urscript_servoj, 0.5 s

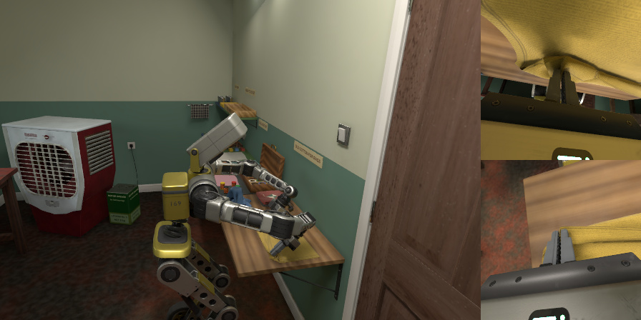R joints 85 34 -107 82 -59 102 -135, 351 -186 779, -71 -1 -71, -1 100 0, 3. L joints 82 17 -97 72 -63 100 -124, 385 65 789, -62 -1 -79, 1 -100 0, 5. Torso joints 301. Base. Camera -30 -1246 1570, 19 93 -31, 98 -19 3
servoj([1.4867, 0.5971, -1.8732, 1.4339, -1.0291, 1.7725, -2.3475]) # right
rq_move(247) # right
servoj([1.4322, 0.2929, -1.6977, 1.2490, -1.0937, 1.7480, -2.1630]) # left
rq_move(244) # left
set_torso([0.301])
set_base([0.000, 0.000, 0.0000])

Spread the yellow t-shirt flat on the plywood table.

servoj([1.4814, 0.5859, -1.8730, 1.4132, -1.0336, 1.7754, -2.3577]) # right
rq_move(253) # right
servoj([1.4205, 0.2700, -1.7038, 1.1897, -1.1086, 1.7528, -2.1995]) # left
rq_move(241) # left
set_base([0.000, 0.000, -0.0001])
